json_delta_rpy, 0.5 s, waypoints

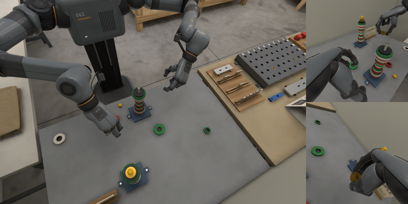R 632 -119 990, 1 -1 -100, 93 37 0, 26, tips 17 26 123, 25 67 125, 6 69 124, -13 42 57. L 533 173 993, -29 -49 -82, -91 40 9, 39, tips 17 -8 116, 27 -84 117, 6 -43 75, -13 -40 66. Camera 873 -102 1555, -42 27 -87, 45 89 6

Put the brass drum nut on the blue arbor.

{"right": {"position": {"x": -62.2, "y": 137.5, "z": 76.2}, "rotation": {"roll": 0.4, "pitch": 0.2, "yaw": 29.8}, "grip": 0.12, "thumb": {"thumb_x": 1.0, "thumb_y": 12.0, "thumb_z": -3.0}, "index": {"index_x": -0.9, "index_y": -6.0, "index_z": -1.4}, "middle": {"middle_x": 0.0, "middle_y": -6.1, "middle_z": -1.9}, "ring": {"ring_x": 0.2, "ring_y": -0.7, "ring_z": 0.4}}, "left": {"position": {"x": 0.0, "y": 0.1, "z": 0.0}, "thumb": {"thumb_x": 0.1, "thumb_y": 0.1, "thumb_z": 0.0}, "index": {"index_x": -0.2, "index_y": 0.0, "index_z": 0.0}, "middle": {"middle_x": 0.0, "middle_y": 0.0, "middle_z": 0.1}, "ring": {"ring_x": 0.0, "ring_y": 0.0, "ring_z": 0.1}}}
